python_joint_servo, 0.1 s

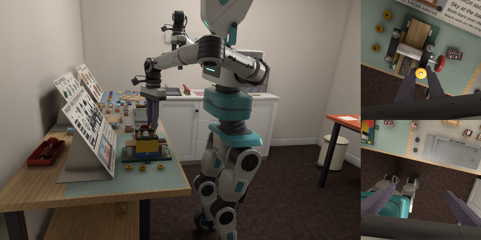R joints 138 57 -90 125 -44 106 -105, 262 -216 1196, 0 0 -100, 0 -100 0, 128. L joints 109 28 -113 99 105 -75 91, 460 115 971, 0 0 -100, 43 -90 0, 27. Torso joints 397. Base. Camera 654 1122 1327, -29 -91 -31, -96 29 5
right.servo_j([2.405, 0.987, -1.569, 2.186, -0.771, 1.842, -1.824])
right.gripper.move(0.128)
left.servo_j([1.901, 0.486, -1.970, 1.720, 1.828, -1.301, 1.583])
left.gripper.move(0.027)
torso.move(0.397)
base.move(0.000, 0.000, 0.000)

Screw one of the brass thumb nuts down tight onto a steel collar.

right.servo_j([2.407, 0.986, -1.568, 2.186, -0.769, 1.843, -1.822])
left.servo_j([1.876, 0.498, -1.937, 1.724, 1.811, -1.328, 1.065])
left.gripper.move(0.000)
